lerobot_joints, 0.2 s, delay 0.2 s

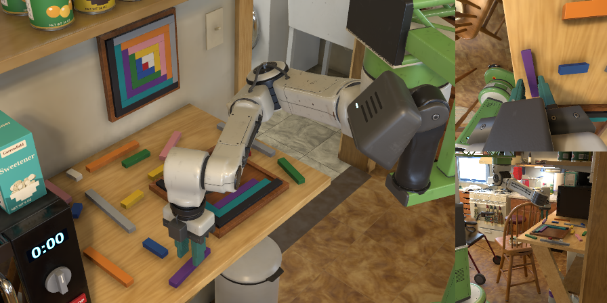R joints 83 74 -105 138 69 -92 21, 672 -128 1038, 0 0 -100, 59 -81 0, 30. Torso joints 572. Base. Camera 878 679 1921, -27 -75 -60, -94 34 0
{"j1.pos": 83.3, "j2.pos": 74.4, "j3.pos": -105.0, "j4.pos": 138.2, "j5.pos": 68.6, "j6.pos": -91.9, "j7.pos": 20.6, "grip.pos": 31, "t1.pos": 572.4, "forward.pos": 0.0, "left.pos": 0.0, "turn_left.pos": 0.0}

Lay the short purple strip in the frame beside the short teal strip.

{"j1.pos": 83.2, "j2.pos": 72.9, "j3.pos": -107.6, "j4.pos": 136.6, "j5.pos": 65.7, "j6.pos": -90.8, "j7.pos": 19.8, "grip.pos": 31, "t1.pos": 572.4, "forward.pos": 0.1, "left.pos": -0.2, "turn_left.pos": 0.0}
